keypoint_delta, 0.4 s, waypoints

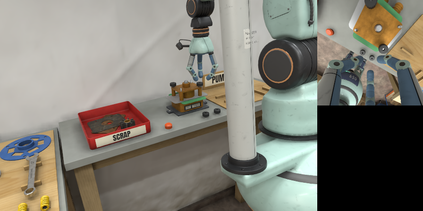R 143 261 894, 0 100 -1, 88 0 47, 36, tips 0 -26 146, 23 13 146, -22 14 146. Base. Camera 408, -3 38 92, 100 9 0

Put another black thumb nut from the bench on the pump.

R500500475536500467464500533t500500500i500500500m500500500 B500500500
